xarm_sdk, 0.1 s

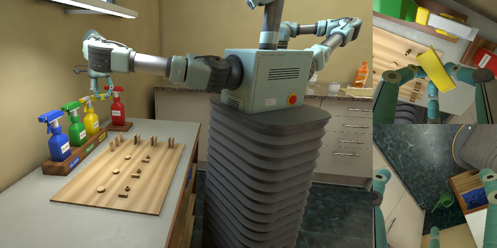R 306 -388 312, 0 0 -100, 0 100 0, 142, tips 0 -82 147, 71 41 147, -71 41 147. L 458 552 241, 0 -1 -100, 96 29 0, 26, tips 0 26 147, 15 -12 144, -14 -12 144. Base. Camera -602 640 494, 83 -42 -36, -44 -90 2
right.set_servo_cartesian([306.3, -387.8, 311.7, 179.9, 0.0, 179.9])
right.set_gripper_position(850)
right.move_thumb(0.0, -81.8, 146.7)
right.move_index(70.7, 40.8, 146.7)
right.move_middle(-70.7, 40.8, 146.7)
left.set_servo_cartesian([457.8, 552.3, 241.5, -179.8, 0.3, 106.8])
left.set_gripper_position(156)
left.move_thumb(0.0, 25.7, 146.5)
left.move_index(14.8, -12.0, 143.9)
left.move_middle(-14.2, -11.7, 143.9)
base.move(0.0, 0.0, 0.0)

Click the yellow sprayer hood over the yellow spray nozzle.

right.set_servo_cartesian([306.4, -387.9, 311.5, 180.0, -0.1, 179.9])
left.set_servo_cartesian([479.1, 574.0, 264.8, -180.2, 0.0, 132.8])
left.set_gripper_position(68)
left.move_thumb(0.0, 16.6, 143.3)
left.move_index(12.8, -6.6, 142.1)
left.move_middle(-11.7, -6.1, 142.1)
base.move(-0.1, 0.0, 0.0)
